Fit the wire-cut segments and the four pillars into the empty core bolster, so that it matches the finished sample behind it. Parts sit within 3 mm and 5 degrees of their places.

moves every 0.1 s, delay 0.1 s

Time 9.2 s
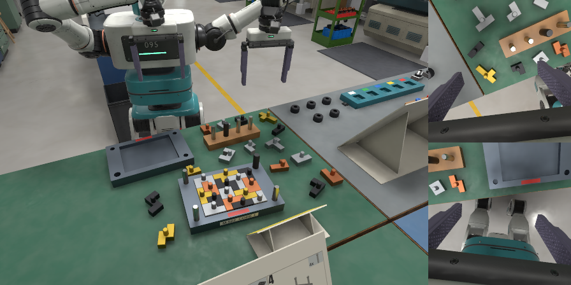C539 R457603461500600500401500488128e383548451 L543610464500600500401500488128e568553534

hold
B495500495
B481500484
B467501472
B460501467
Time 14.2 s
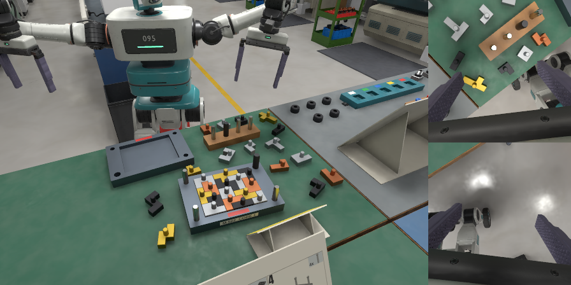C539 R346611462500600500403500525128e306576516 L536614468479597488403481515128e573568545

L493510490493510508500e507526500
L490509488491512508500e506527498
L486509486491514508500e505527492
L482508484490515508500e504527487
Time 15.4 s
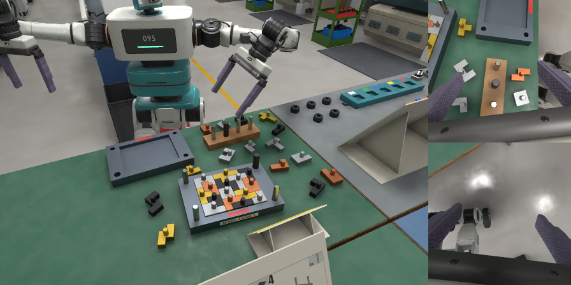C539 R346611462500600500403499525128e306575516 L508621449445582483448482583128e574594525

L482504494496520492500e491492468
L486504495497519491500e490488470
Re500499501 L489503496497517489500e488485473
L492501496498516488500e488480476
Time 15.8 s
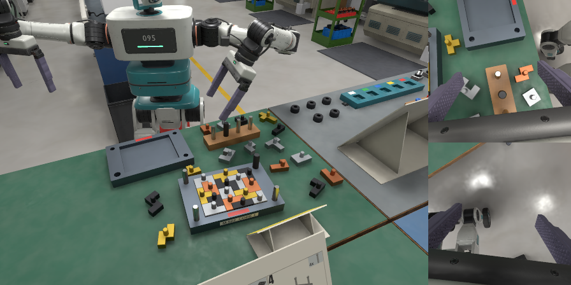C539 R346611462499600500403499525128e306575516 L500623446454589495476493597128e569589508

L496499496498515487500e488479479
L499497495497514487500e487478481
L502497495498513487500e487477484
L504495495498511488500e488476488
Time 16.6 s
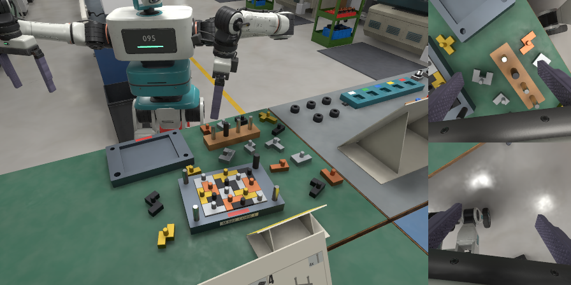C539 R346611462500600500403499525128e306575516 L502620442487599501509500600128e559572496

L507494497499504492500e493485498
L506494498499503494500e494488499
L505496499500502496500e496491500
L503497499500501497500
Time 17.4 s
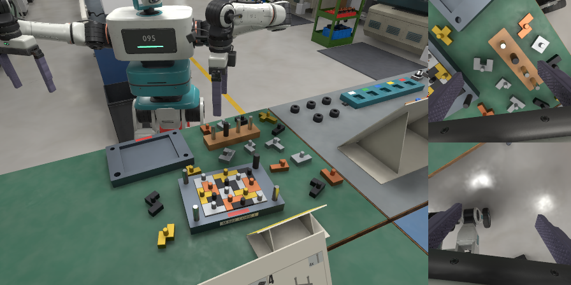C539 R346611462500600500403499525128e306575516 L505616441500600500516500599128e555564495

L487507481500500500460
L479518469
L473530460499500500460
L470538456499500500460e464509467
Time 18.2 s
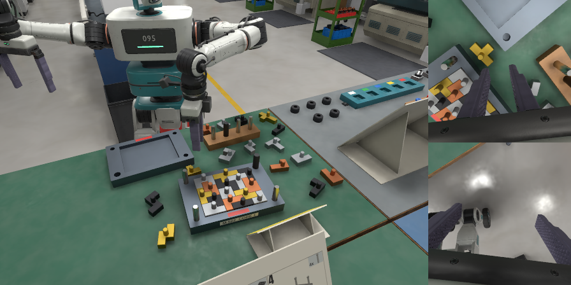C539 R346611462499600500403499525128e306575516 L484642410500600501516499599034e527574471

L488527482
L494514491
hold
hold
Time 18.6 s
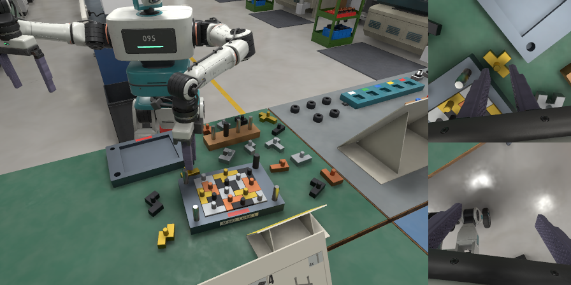C539 R346611462500600500403499525128e306575516 L481650406500600501516499599034e522579468

L500500500
L499499499
L492491495
L484485491
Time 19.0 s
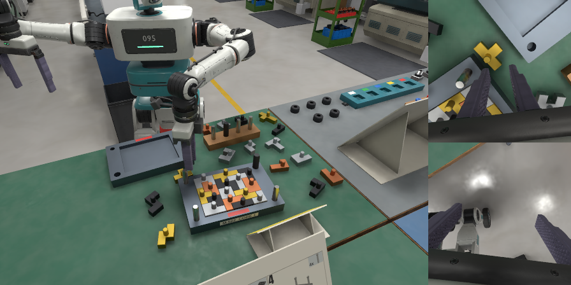C539 R347611462500600500403499525128e306575516 L480649405500600500516500599034e522579468

L483497491
L488513493
L495513496
Le498498500
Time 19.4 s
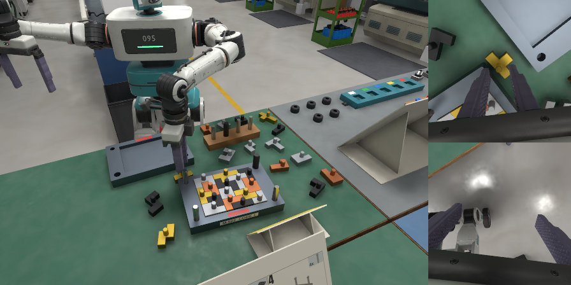C539 R346611462500600500403499525128e306575516 L474650402500600500516500599034e513580466

hold
hold
L499510500
L499519500
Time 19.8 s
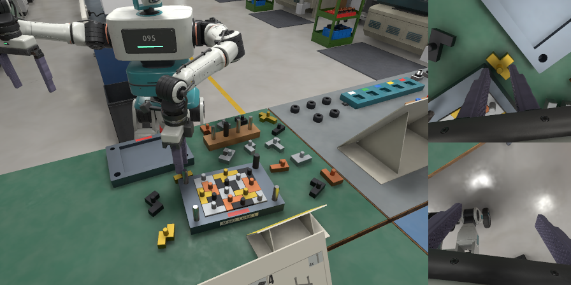C539 R346611462500600500403499525128e306575516 L474651402500600500516500599034e513580466

L499519501
L500512500500500501466
L501510501
hold
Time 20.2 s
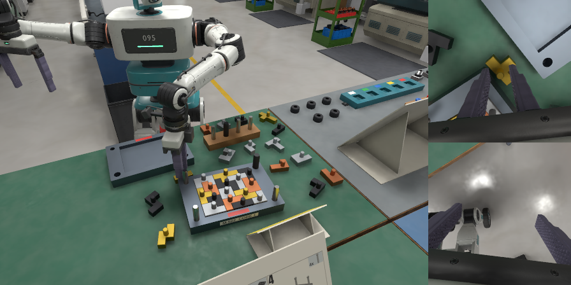C539 R346611463500600500403500525128e306575516 L474655402499600499516501599034e514582466

hold
hold
hold
L501508505
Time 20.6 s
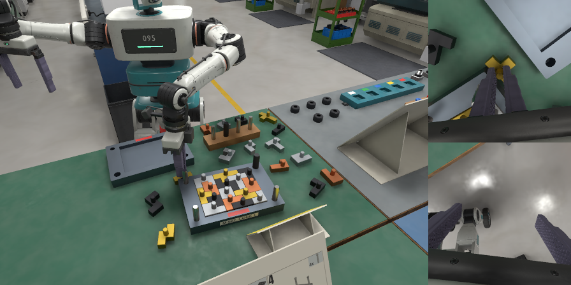C539 R346611462500600500403500525128e306575516 L474655401499600497516503599013e514582466

L501500504503500499500
L501490504502499499500
L498479506501493500500
L495472511500485500500
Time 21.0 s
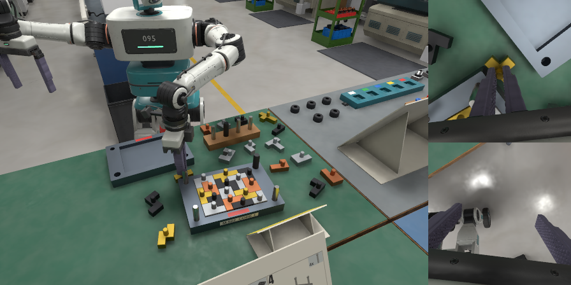C539 R347611462500600500403499525128e306575516 L474651403500600500512500599013e514580466

L492475518500476500500e510480506
L491480523500469500500e512480507
L491485526500466500500e512485506
L490488527501465500500e511486507
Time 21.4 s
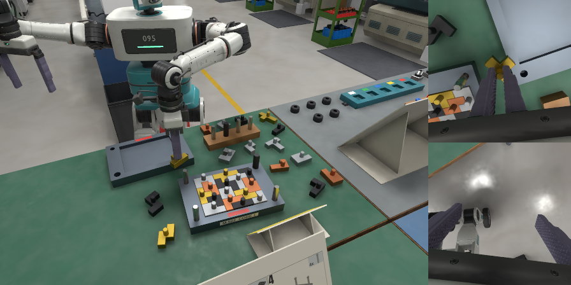C539 R346611462500600500403500525128e306575516 L470642412500600499469501595013e520572469

L489491526501465501500e508487506
L490492525500465500500e507488506
L490494526500465500500e506488506
L490495526501465500500e505488506
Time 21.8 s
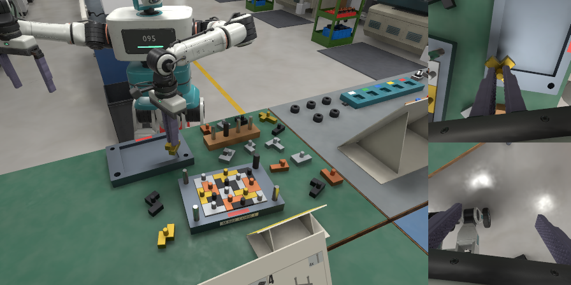C539 R346611462500600500403500525128e306575516 L465639423500600499426501567013e523567472

L490498525501466501500e503489505
L490500523500468500500
L493504518500475500500
L495506512501484500500
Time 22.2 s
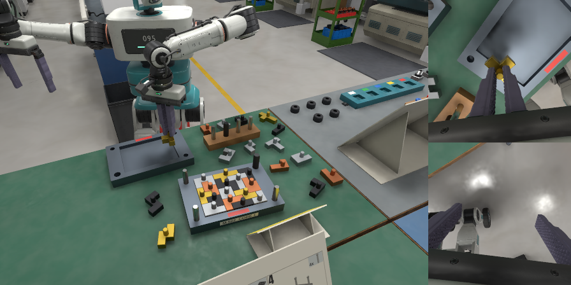C539 R346611462500600500403500525128e306575516 L461640433500600499404501527013e524563474

L498505506501492500500
hold
hold
L500499500500500501500
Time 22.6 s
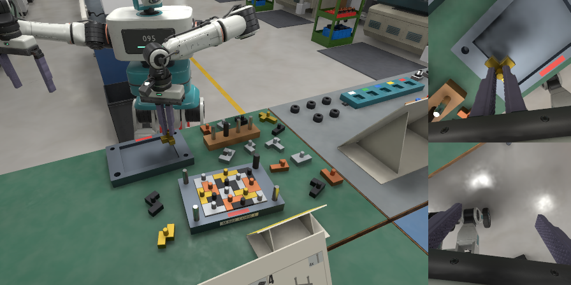C539 R346611462500600500403499525128e306575516 L461641435500600500402500520013e524563473

hold
L500499500500500500500
L500500500
L500502499500502500500
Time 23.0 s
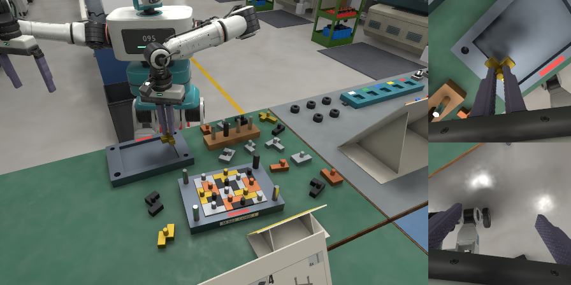C539 R346611462500600500403499525128e306575516 L461641435500600500402500520013e524563473

L500504497500504500500
L500506498500503500500
L500507499
L500509500
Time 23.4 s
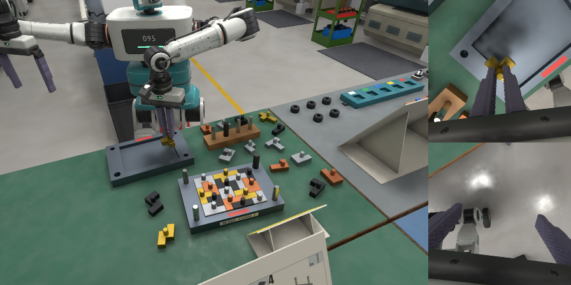C539 R346611462500600500403499525128e306575516 L461644434500600500403500524013e524565473

L500509500
L500509500
L500509500
L500509501
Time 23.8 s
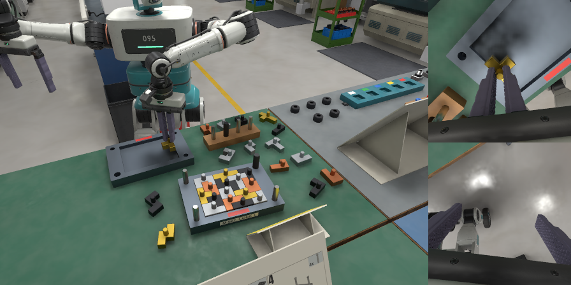C539 R346611462500600500403499525128e306575516 L461648434500600500403500523013e524567472

L500509501
L500505500
hold
hold
L501502500500500500510
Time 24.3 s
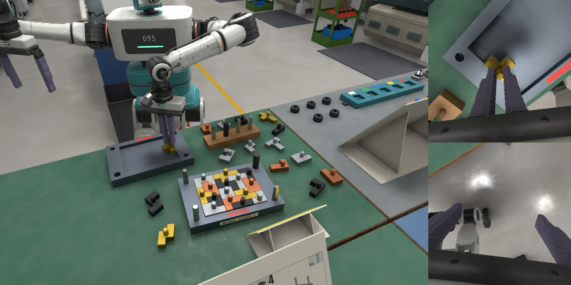C539 R346611462500600500403500525128e306575516 L461650434500600500403500524013e524568472

hold
hold
hold
hold
hold
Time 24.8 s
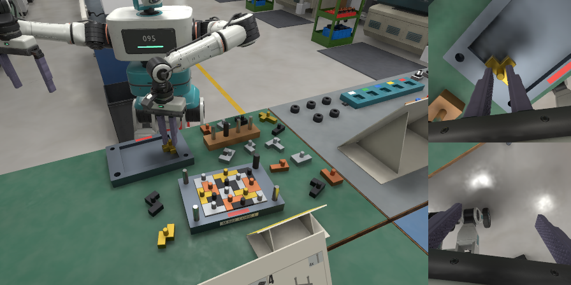C539 R346611462500600500403499525128e306575516 L461651434500600500403500524023e524568472

L499495500e499493502
L500487500
L503481503500500500511
L508480508
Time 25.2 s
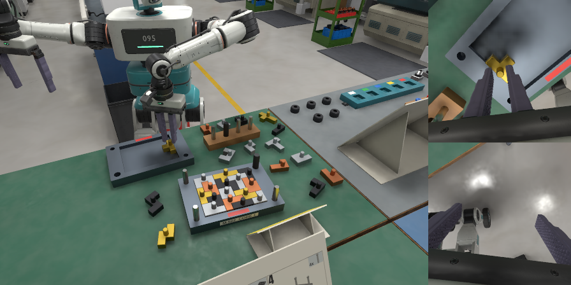C539 R346611462500600500403500525128e306575516 L461646435500600500403500524023e525565473

L519484517
L531492529
L539500537
L542505539e544500531
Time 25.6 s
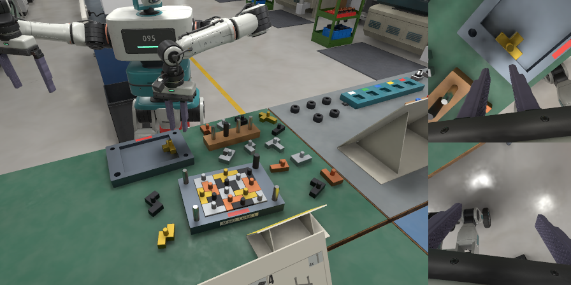C539 R346611462500600500403500525128e306575516 L474642446500600499403500524034e539563481

L541509538
L538512537
L531514531
L521514520
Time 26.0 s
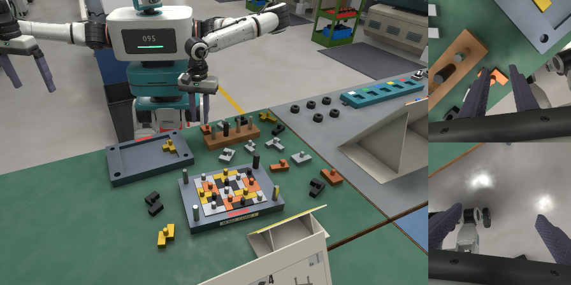C539 R346611462500600500403500525128e306575516 L488646460499600499403499524034e553565492

L511511510
hold
L501501501
hold
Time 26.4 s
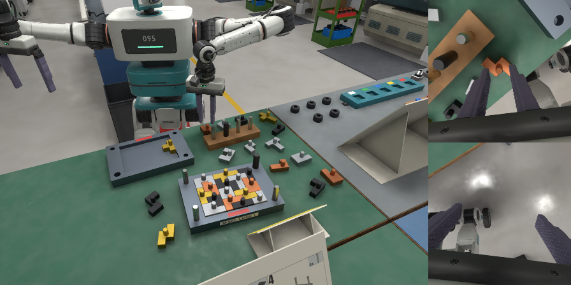C539 R346611462500600500403500525128e306575516 L493650464500600500403500524034e559569498

hold
L500510500
L501519500
L501518500
L500512500500500500466e500502498
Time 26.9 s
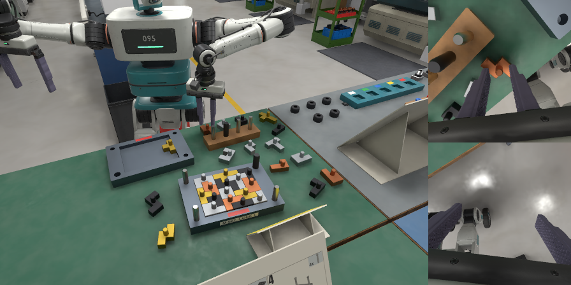C539 R346611462500600500403499525128e306575516 L493655464500600500403500524034e559571496

L500506500e499498499
L500502500
hold
hold
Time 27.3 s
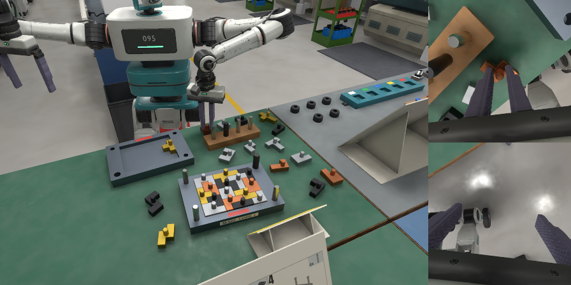C539 R346611462500600500403499525128e306575516 L493657464500600500403500524013e558571496

hold
L500498500
L500490500
L498480498
L490474490
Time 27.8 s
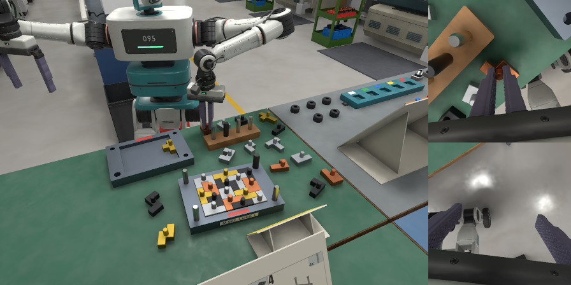C539 R347611462500600500403499525128e306575516 L493654464500600500403500524013e558570497

L480472480500501500500
L468473468500502500500
L460477460499502500500
L456481457499502500500e453487467
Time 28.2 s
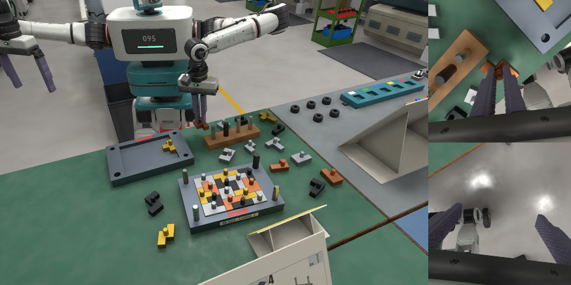C539 R347611462499600500403499525128e306575516 L482643453500600501403500525013e545564486

L456485456499502500500e450491470
L456490456499502501500e449498472
L459497459499502501500e452505476
L470505469e464508483
